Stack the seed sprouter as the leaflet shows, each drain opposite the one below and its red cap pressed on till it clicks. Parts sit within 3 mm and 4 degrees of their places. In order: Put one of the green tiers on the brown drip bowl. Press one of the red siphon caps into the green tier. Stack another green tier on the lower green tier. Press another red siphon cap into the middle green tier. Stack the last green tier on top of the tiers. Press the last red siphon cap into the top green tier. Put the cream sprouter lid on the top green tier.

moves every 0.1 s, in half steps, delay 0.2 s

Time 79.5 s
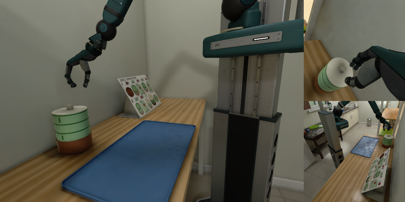C512 R426510405493600500400493502031t515524624i524570625m507570625e513391407

R541504501
R526514500
R513512501
hold
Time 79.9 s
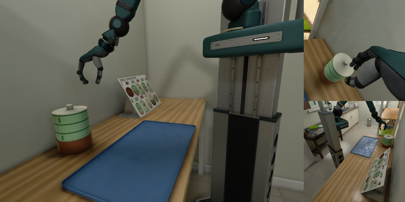C512 R435510405493600500400493502031t515524624i524570625m507570625e517387407

hold
hold
hold
hold
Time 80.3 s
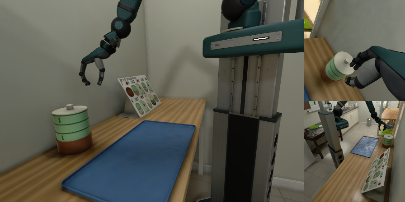C512 R436511405494600500400494502031t515524624i524570625m507570625e517387407

hold
hold
hold
hold
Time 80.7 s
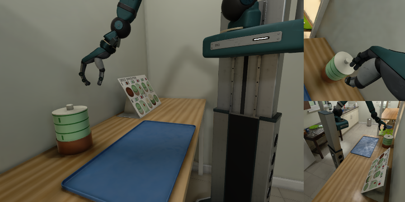C512 R436511405494600500400494502031t515524624i524570625m507570625e517387407

hold
hold
hold
hold
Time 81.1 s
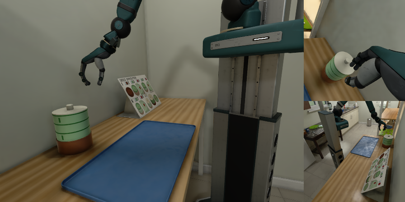C512 R436511405494600500400494502031t515524624i524570625m507570625e517387407

done
